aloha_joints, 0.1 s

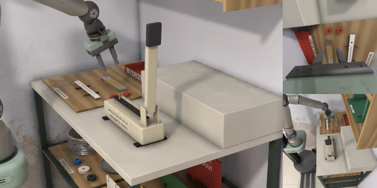R joints -34 8 -22 111 5 41 99, 523 122 128, 34 9 -94, -94 0 -34, 43. Torso joints 391. Base. Camera -122 -1436 645, 41 84 -36, 89 -46 -4
[-0.595, 0.136, -0.378, 1.936, 0.085, 0.724, 1.732, 0.39, 0.391, 0.000, 0.000, 0.000]

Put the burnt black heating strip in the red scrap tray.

[-0.553, 0.069, -0.410, 1.981, 0.043, 0.726, 1.681, 0.39, 0.391, 0.000, 0.000, 0.000]
